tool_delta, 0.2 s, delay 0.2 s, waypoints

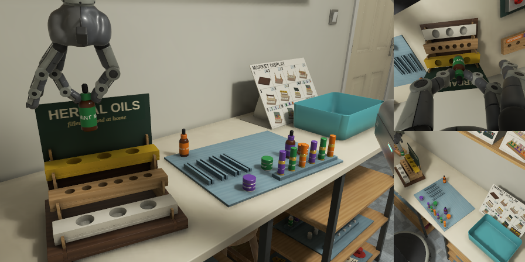R -233 154 656, -9 99 13, -96 -5 -29, 16, tips 0 -21 175, 30 97 176, 0 18 177, -30 95 176. Base. Camera 475, 0 34 94, 100 0 0

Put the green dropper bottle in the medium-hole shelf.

R467541585495498474485t500511496i500500500m500484494r500500500 B500500500
